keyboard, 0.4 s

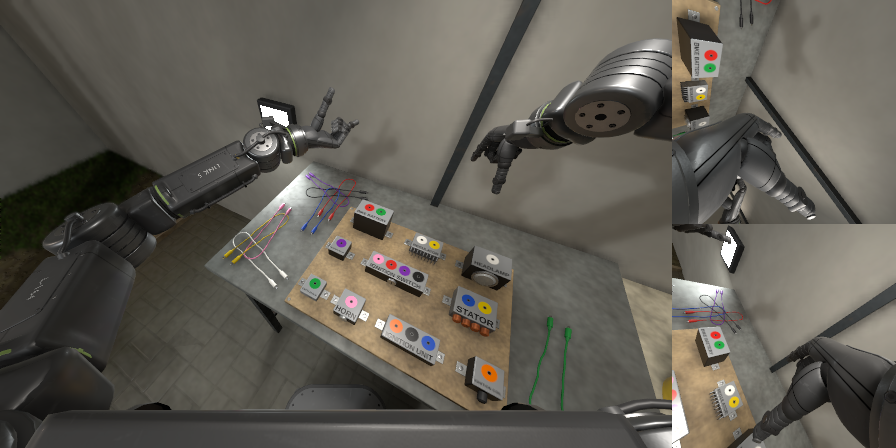R 290 270 357, 0 100 0, 0 0 100, 61, tips 13 -11 103, 13 89 104, 5 37 63, -9 34 56, -18 32 50. L 18 219 512, 66 -64 40, -58 -77 -27, 61, tips 13 11 103, 13 -89 104, 5 -37 62, -8 -34 56, -18 -32 50. Base. Head 0 50. Camera 619, 0 77 64, 100 0 0

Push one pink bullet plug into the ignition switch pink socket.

R> x1 L> a88 f32 w67 k38 q13 l63 x1
